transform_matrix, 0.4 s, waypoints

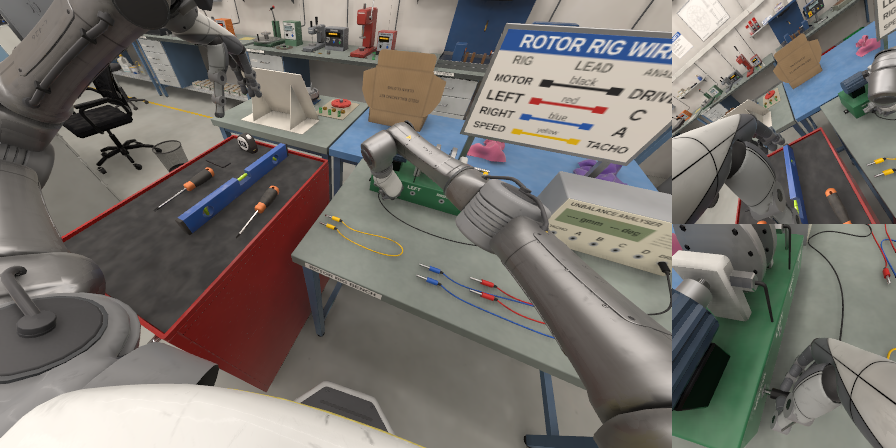R 793 38 44, 54 32 -78, -22 -84 -50, 0, tips 18 40 122, 20 62 123, 7 49 68, -11 47 60. L 567 363 389, 0 0 -100, -100 0 0, 104, tips 9 10 133, 25 -112 135, 6 -113 135, -11 -113 131. Base. Camera 130 25 564, 65 18 -74, 28 -96 0
right matrix: 0.813 -0.223 0.538 0.793 -0.442 -0.838 0.321 0.038 0.379 -0.499 -0.780 0.044; gripper: 0.000; thumb: 0.018 0.040 0.122; index: 0.020 0.062 0.123; middle: 0.007 0.049 0.068; ring: -0.011 0.047 0.060
left matrix: 0.001 -1.000 -0.001 0.567 -1.000 -0.001 -0.002 0.363 0.002 0.001 -1.000 0.389; gripper: 0.104; thumb: 0.009 0.010 0.133; index: 0.025 -0.112 0.135; middle: 0.006 -0.113 0.135; ring: -0.011 -0.113 0.131
base: 0.000 0.000 0.000

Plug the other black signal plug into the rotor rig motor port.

right matrix: 0.811 -0.223 0.540 0.809 -0.443 -0.837 0.320 0.034 0.381 -0.499 -0.778 0.044; thumb: 0.021 0.067 0.108; index: 0.024 0.036 0.106
left matrix: 0.001 -1.000 -0.003 0.569 -1.000 -0.001 -0.001 0.363 0.001 0.003 -1.000 0.388
